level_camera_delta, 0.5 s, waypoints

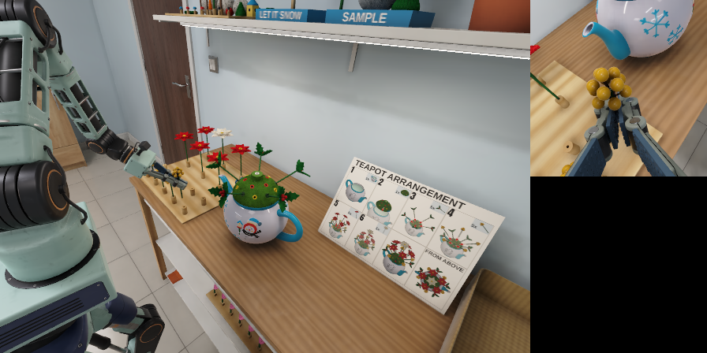R -286 518 753, 80 60 5, 6 1 -100, 2. Base. Camera 666, 2 53 84, 100 -4 0

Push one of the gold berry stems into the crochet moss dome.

R501487500500500500498 B500500500
